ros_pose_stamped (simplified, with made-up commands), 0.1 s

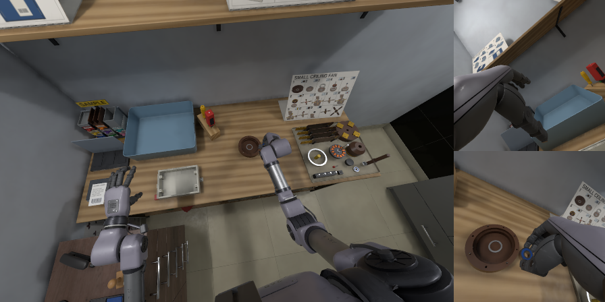R 520 -350 121, 5 10 -99, 88 -47 0, 24, tips 15 25 124, 22 64 126, 5 64 125, -12 43 56, -28 40 51. L 448 280 328, 70 -12 -71, -70 12 -71, 96, tips 15 12 123, 26 -105 124, 5 -106 125, -16 -106 122, -40 -102 103. Base. Head -18 66. Camera 216 -18 915, 39 -13 -91, -31 -95 0
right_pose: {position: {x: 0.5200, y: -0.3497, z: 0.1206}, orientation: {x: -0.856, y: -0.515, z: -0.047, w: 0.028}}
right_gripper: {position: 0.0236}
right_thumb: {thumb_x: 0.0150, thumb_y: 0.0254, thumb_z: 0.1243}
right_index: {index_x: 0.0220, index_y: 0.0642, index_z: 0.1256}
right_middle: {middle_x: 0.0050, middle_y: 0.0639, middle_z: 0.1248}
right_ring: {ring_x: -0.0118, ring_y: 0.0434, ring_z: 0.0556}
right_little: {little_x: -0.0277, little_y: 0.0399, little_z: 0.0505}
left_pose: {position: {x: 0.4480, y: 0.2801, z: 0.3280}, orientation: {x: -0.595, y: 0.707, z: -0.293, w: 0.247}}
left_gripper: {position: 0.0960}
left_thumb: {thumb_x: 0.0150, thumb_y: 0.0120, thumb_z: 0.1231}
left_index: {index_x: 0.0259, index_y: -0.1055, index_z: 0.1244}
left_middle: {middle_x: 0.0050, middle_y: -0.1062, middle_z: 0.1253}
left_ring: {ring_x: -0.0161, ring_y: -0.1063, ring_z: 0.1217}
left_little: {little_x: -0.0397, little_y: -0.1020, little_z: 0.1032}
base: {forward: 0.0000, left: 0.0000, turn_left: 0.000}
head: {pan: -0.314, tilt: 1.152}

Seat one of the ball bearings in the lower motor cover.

right_pose: {position: {x: 0.5571, y: -0.3178, z: 0.1056}, orientation: {x: -0.884, y: -0.463, z: -0.062, w: 0.030}}
right_gripper: {position: 0.0090}
right_thumb: {thumb_x: 0.0173, thumb_y: 0.0411, thumb_z: 0.1204}
right_index: {index_x: 0.0210, index_y: 0.0545, index_z: 0.1227}
right_middle: {middle_x: 0.0050, middle_y: 0.0600, middle_z: 0.1233}
right_ring: {ring_x: -0.0116, ring_y: 0.0435, ring_z: 0.0556}
right_little: {little_x: -0.0274, little_y: 0.0395, little_z: 0.0508}
left_pose: {position: {x: 0.4481, y: 0.2801, z: 0.3280}, orientation: {x: -0.594, y: 0.707, z: -0.294, w: 0.246}}
left_thumb: {thumb_x: 0.0150, thumb_y: 0.0119, thumb_z: 0.1231}
left_index: {index_x: 0.0259, index_y: -0.1054, index_z: 0.1244}
base: {forward: 0.0000, left: -0.0001, turn_left: 0.000}
head: {pan: -0.312, tilt: 1.152}
